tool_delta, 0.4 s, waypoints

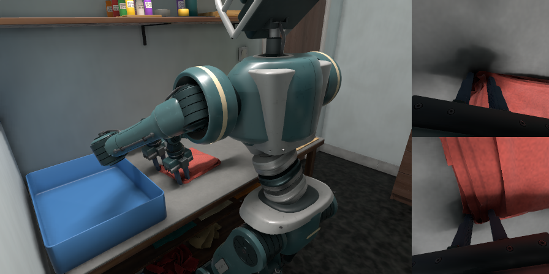R -112 553 859, 13 99 11, 71 -17 68, 30. L -219 552 968, 12 98 13, 71 -17 68, 27. Base. Camera 570, -1 40 92, 100 4 0

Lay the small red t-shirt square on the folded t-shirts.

R500504503497500501493 L500501504497500500496 B500500500
